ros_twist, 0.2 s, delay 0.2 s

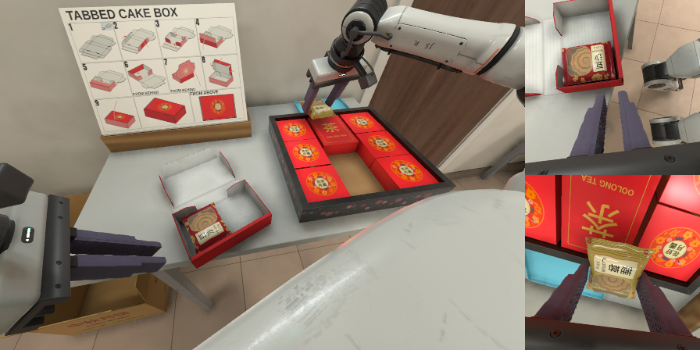R 528 -483 99, 41 -19 -89, 26 96 -8, 67. L 324 49 88, 2 -50 -87, -100 -3 0, 18. Base. Head -32 48. Camera 137 -41 406, 57 -35 -74, -53 -85 0

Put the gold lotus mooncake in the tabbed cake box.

right_twist: {linear: {x: -0.093, y: 0.219, z: 0.001}, angular: {x: 0.03, y: 0.01, z: 0.18}}
right_gripper: {position: 0.066}
left_twist: {linear: {x: 0.000, y: 0.000, z: 0.000}, angular: {x: 0.00, y: 0.00, z: 0.00}}
left_gripper: {position: 0.018}
cmd_vel: {linear: {x: 0.000, y: 0.000}, angular: {z: 0.00}}
head: {pan: 0.00, tilt: 0.00}
